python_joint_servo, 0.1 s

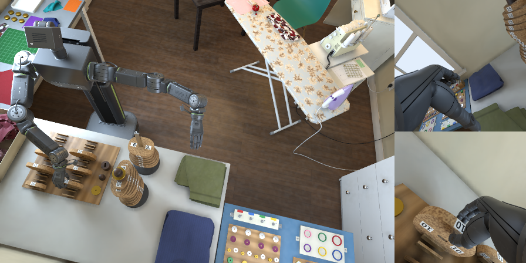R joints 79 -4 -97 54 -133 66 -103, 639 79 123, 1 0 -100, 100 -9 1, 27, tips 13 20 105, 17 59 106, 4 59 105, -10 60 102, -23 61 92. L joints 143 84 -112 35 106 -74 -47, 400 756 417, 30 3 -95, -95 -9 -30, 81, tips 13 10 103, 18 -89 104, 3 -90 105, -11 -90 102, -24 -88 86. Torso joints 763. Base. Camera 891 741 1569, -43 3 -90, -11 99 8
right.servo_j([1.374, -0.073, -1.689, 0.947, -2.321, 1.143, -1.800])
right.gripper.move(0.027)
right.move_thumb(0.013, 0.020, 0.105)
right.move_index(0.017, 0.059, 0.106)
right.move_middle(0.004, 0.059, 0.105)
right.move_ring(-0.010, 0.060, 0.102)
right.move_little(-0.023, 0.061, 0.092)
left.servo_j([2.503, 1.471, -1.946, 0.616, 1.851, -1.287, -0.829])
left.gripper.move(0.081)
left.move_thumb(0.013, 0.010, 0.103)
left.move_index(0.018, -0.089, 0.104)
left.move_middle(0.003, -0.090, 0.105)
left.move_ring(-0.011, -0.090, 0.102)
left.move_little(-0.024, -0.088, 0.086)
torso.move(0.763)
base.move(0.000, 0.000, 0.000)

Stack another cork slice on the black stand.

right.servo_j([1.360, -0.079, -1.693, 0.930, -2.331, 1.128, -1.798])
right.move_thumb(0.013, 0.019, 0.105)
right.move_ring(-0.010, 0.059, 0.102)
left.servo_j([2.503, 1.472, -1.946, 0.618, 1.851, -1.286, -0.828])
